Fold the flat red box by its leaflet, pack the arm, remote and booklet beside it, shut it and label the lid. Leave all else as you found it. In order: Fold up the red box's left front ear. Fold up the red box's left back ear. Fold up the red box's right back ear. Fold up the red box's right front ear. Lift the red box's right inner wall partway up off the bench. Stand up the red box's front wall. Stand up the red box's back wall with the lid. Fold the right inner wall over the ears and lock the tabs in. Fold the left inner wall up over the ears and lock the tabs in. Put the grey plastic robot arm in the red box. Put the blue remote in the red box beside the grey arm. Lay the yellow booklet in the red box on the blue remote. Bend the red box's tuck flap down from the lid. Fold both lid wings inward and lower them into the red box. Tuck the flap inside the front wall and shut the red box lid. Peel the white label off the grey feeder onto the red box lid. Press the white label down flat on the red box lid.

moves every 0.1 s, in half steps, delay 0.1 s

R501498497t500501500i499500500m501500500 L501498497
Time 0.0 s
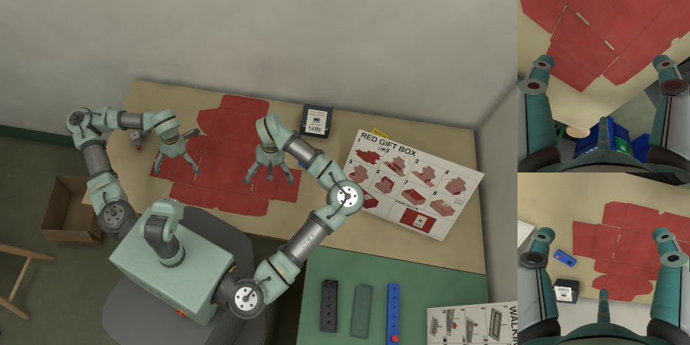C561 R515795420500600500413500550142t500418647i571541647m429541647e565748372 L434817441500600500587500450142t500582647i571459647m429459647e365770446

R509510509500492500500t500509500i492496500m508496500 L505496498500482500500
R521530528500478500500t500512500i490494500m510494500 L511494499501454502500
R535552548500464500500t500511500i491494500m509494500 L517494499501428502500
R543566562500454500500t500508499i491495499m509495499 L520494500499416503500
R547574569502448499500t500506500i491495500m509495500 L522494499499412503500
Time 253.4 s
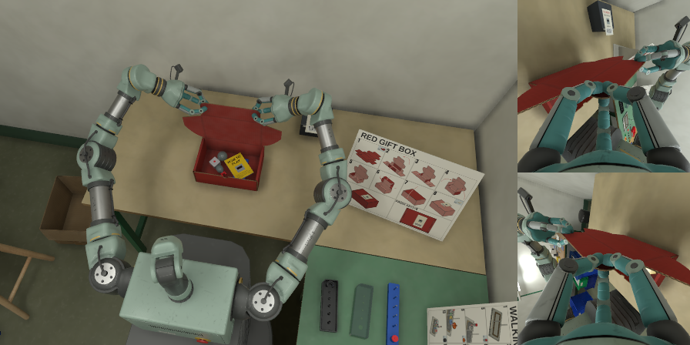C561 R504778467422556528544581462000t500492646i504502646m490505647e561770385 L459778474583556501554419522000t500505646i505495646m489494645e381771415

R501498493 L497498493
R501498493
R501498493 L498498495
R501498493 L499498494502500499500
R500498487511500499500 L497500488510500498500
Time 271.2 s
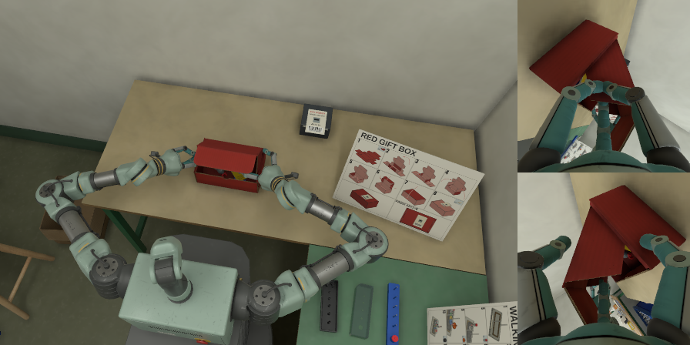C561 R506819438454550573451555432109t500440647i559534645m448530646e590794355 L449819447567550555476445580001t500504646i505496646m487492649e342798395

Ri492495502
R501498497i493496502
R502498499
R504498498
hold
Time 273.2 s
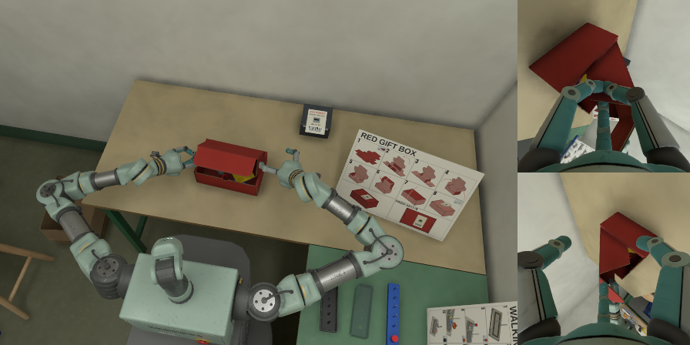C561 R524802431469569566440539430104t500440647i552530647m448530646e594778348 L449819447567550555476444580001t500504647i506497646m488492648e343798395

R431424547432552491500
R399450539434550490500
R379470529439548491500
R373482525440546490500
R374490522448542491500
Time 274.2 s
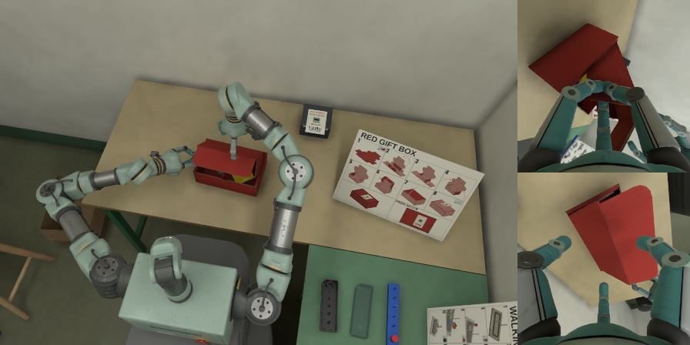C561 R486789444500600502407501463104t500440647i552530647m448530646e531745390 L449819447567550555476445580001t500504647i506497646m488492648e343798395

R432538509
R438540509
R454542506
R475540503
R491532500
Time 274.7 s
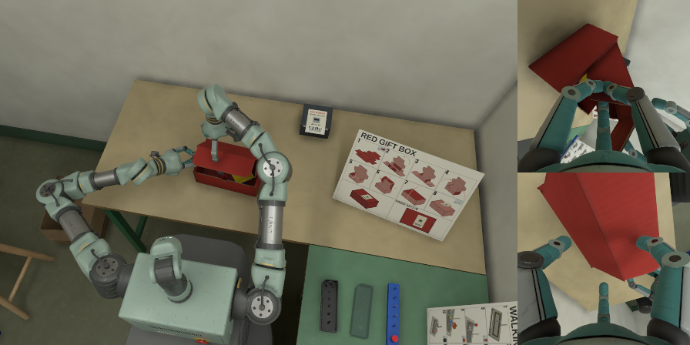C561 R472798447501600500407500464104t500440647i552530647m448530646e518750395 L449819447567550555476445580001t500504647i506497646m488492648e343798395

hold
hold
hold
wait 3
R505498498
hold
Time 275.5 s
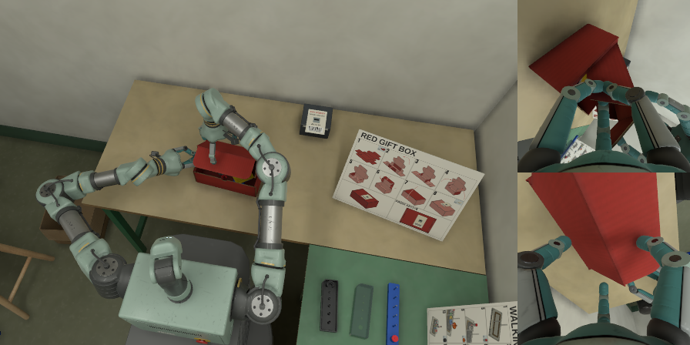C561 R470802447500600500407500464104t500440647i552530647m448530646e518753396 L449819447567550555476445580001t500504647i506497646m488492648e343798395

hold
Ri500499500
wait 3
Ri500498499 Lt500489493i486508490m518511487
Lt500513500i507496499m498500496
Lt500538502i532482502m478488499
Lt500547500i537478502m465481499
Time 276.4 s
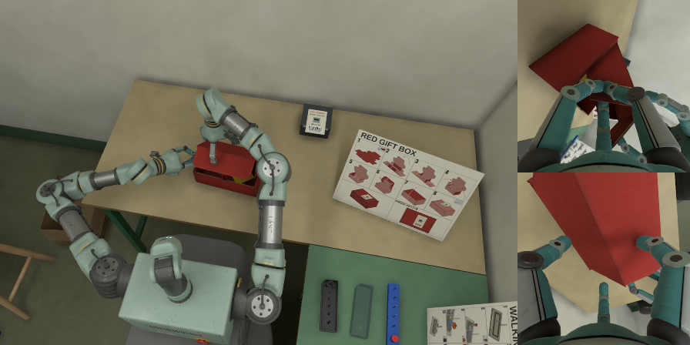C561 R471802447500600500407500464104t500440647i552530646m448530646e518753396 L449819447567550555476445580003t500506646i507497645m488492647e343798395

Li532481501m466481500
Ri499500501 L501496497t500518498i519489499m476486498
Ri497500501 Lm485492497
Ri496500502 Lt500502500m490495498
Ri495500502
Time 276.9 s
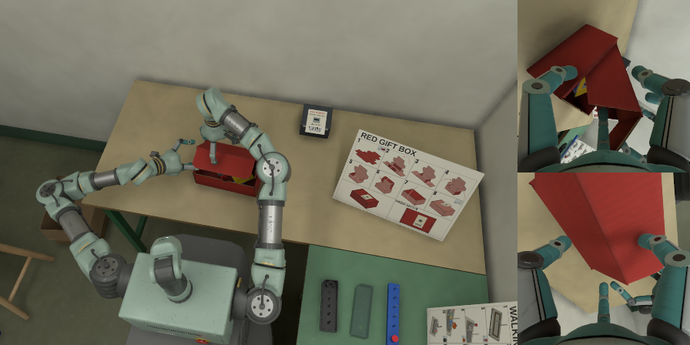C561 R471801447500600499407500464106t500440647i555530645m448530646e518752396 L448820447567550555476445580092t500554647i546474647m452471646e342798395

R501504497i494500502 L501494497i500499500
Ri493500502 Lm497501500
Ri492500501 L499496498m499502500
Lm500503500
Ri492499501 L498496501m501503500
Ri492499501 Lm501503500
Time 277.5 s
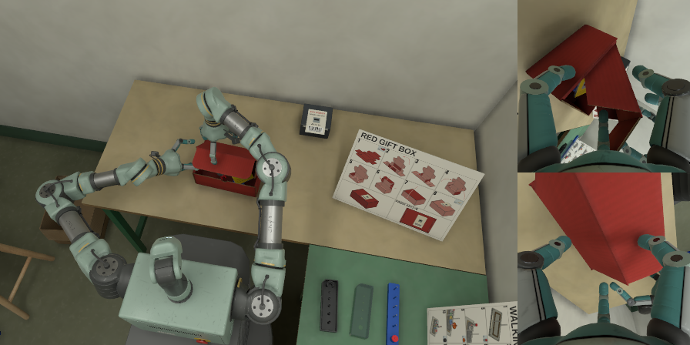C561 R471801447500600499407499464105t500440647i554531646m448530646e518752396 L448820447567550555476444579095t500554647i547473647m449470646e342798394

Ri492499501 L498496501m501503500
L496494486
L490490463
Ri493498501 L474484448m499502501
L450480448
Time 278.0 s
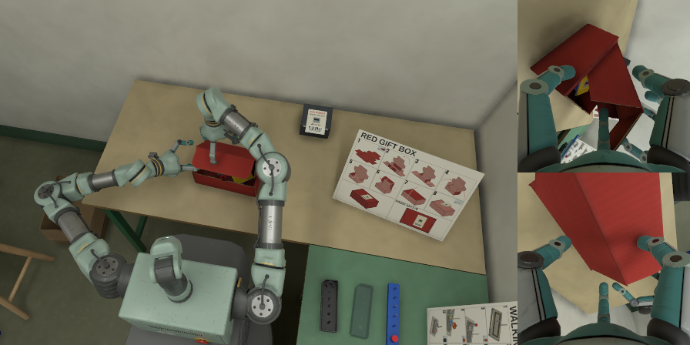C561 R471801447500600498407499464104t500440647i552531647m448530646e518752396 L447819445567550555476444580093t500554647i547473647m453473646e341798393

L422480469494498501500m500501501e440468437
L403478496488498503500m501500500e435458429
Ri498498500 L406480530473492508500m502499500
L424484565450486516500
Ri500499500 L451490590432482520500
